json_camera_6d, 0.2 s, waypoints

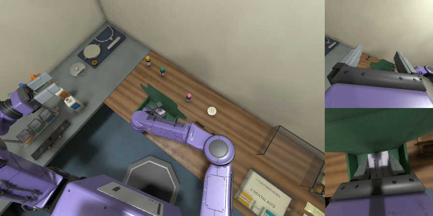R -21 23 875, 36 -17 92, 80 56 -21, 56. L -390 -90 558, 69 -67 27, 68 46 -57, 94. Base. Camera 958, -3 -30 -95
{"right": {"position": [-0.021, 0.023, 0.875], "rotation": [0.480, -0.809, -0.340, 0.800, 0.562, -0.210], "gripper": 0.056}, "left": {"position": [-0.390, -0.090, 0.558], "rotation": [-0.258, -0.576, -0.776, 0.677, 0.465, -0.571], "gripper": 0.094}, "base": [0.000, 0.000, 0.000]}

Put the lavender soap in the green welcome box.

{"right": {"position": [-0.053, -0.011, 0.888], "rotation": [0.486, -0.797, -0.360, 0.793, 0.575, -0.203], "gripper": 0.053}, "left": {"position": [-0.390, -0.089, 0.557], "rotation": [-0.258, -0.576, -0.776, 0.676, 0.466, -0.571], "gripper": 0.094}, "base": [0.000, 0.000, 0.000]}
